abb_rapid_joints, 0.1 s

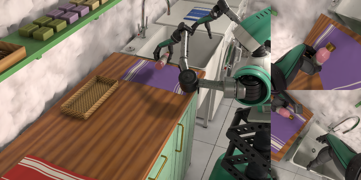R joints 101 61 -43 123 -101 108 -127, 467 -219 184, -1 0 -100, 100 0 -1, 96, tips 15 -12 123, 21 106 124, 4 106 125, -13 107 122, -28 104 102. L joints 99 13 -58 87 37 -115 44, 600 49 112, -3 31 -95, -100 -3 2, 41, tips 16 -19 124, 22 -74 125, 4 -75 125, -13 -74 121, -27 -72 109. Torso joints 140. Base. Camera -60 1729 1070, 37 -75 -54, -89 -45 0
T_ROB_R: MoveAbsJ [101.2,60.5,-43.3,122.6,-101.1,107.9,-127.3], vmax, fine, tool0;
T_ROB_R: g_MoveTo 96.0;
T_ROB_R: Set_thumb [14.9,-12.1,123.1];
T_ROB_R: Set_index [21.1,105.7,124.2];
T_ROB_R: Set_middle [4.0,106.3,125.3];
T_ROB_R: Set_ring [-12.5,106.7,121.6];
T_ROB_R: Set_little [-28.2,104.4,102.2];
T_ROB_L: MoveAbsJ [98.8,12.9,-58.3,87.2,36.7,-115.3,44.5], vmax, fine, tool0;
T_ROB_L: g_MoveTo 40.5;
T_ROB_L: Set_thumb [15.7,-19.2,124.2];
T_ROB_L: Set_index [21.6,-74.1,125.4];
T_ROB_L: Set_middle [4.1,-75.3,125.1];
T_ROB_L: Set_ring [-12.6,-74.2,121.4];
T_ROB_L: Set_little [-27.4,-71.9,109.3];
Set_torso [140.4];
Set_base [0.0,0.0,0.0];

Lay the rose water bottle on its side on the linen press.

T_ROB_R: MoveAbsJ [103.7,60.2,-40.8,123.7,-99.9,110.3,-126.5], vmax, fine, tool0;
T_ROB_R: Set_thumb [14.9,-12.0,123.1];
T_ROB_R: Set_index [21.1,105.6,124.3];
T_ROB_L: MoveAbsJ [104.4,14.6,-60.8,89.3,41.8,-116.0,47.5], vmax, fine, tool0;
T_ROB_L: g_MoveTo 25.4;
T_ROB_L: Set_thumb [15.8,-48.2,116.2];
T_ROB_L: Set_index [21.1,-58.5,121.7];
T_ROB_L: Set_middle [4.3,-68.2,123.2];
T_ROB_L: Set_ring [-12.5,-70.0,120.7];
T_ROB_L: Set_little [-27.3,-71.8,109.3];
Set_torso [115.7];
